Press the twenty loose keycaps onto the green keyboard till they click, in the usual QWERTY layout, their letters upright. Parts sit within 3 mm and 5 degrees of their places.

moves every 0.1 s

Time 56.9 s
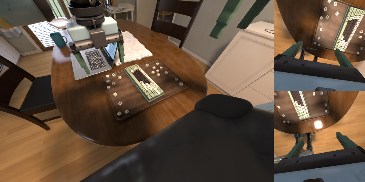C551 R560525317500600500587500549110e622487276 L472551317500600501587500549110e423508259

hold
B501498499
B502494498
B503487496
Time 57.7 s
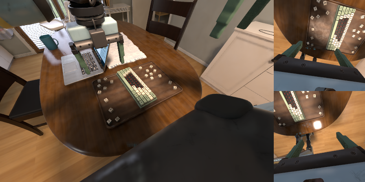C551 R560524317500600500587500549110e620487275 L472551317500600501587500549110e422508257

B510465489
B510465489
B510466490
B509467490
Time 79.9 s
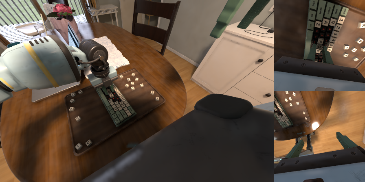C551 R560524317500600500587500549110e622487276 L463596323500600501581500558022e417531263

hold
hold
L500500501500500500485
hold
L500500500
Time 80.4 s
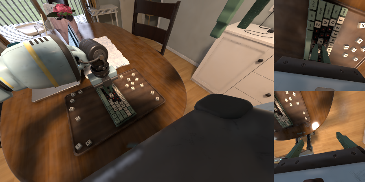C551 R560524317500600500587500549110e622487276 L463596323500600500581500558004e417531263

hold
L500502500
L500505500
L500509500
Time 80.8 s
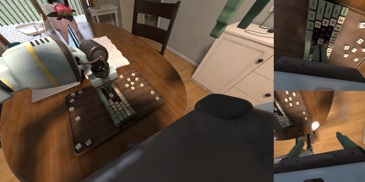C551 R560524317500600500587500549110e622487276 L463597323500600501581500558003e417531263

L500512500
L499513500
L499514500
hold
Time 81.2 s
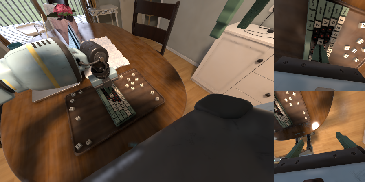C551 R560524317500600500587500549110e622487276 L463597324500600501581499558003e417532263

hold
L499501500499500500518
L499492498
L497488486500498500500
L494490471500495499500
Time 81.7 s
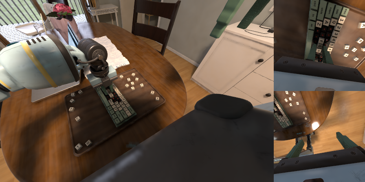C552 R560524317500600499587500549110e622487276 L463595321500600500581500559021e415530261

L489495453500493499500
L486499440500492500500
L485500434500491501500
L485501433499490500500e463490465
